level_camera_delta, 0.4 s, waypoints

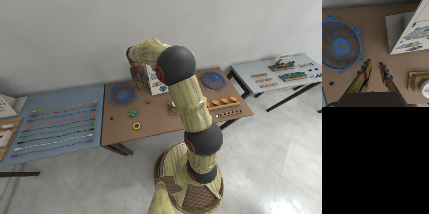R -152 649 572, 0 100 -1, 98 0 19, 24. Base. Camera 788, 0 86 51, 100 0 0

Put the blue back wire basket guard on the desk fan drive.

R428550544501499501500 B500500500
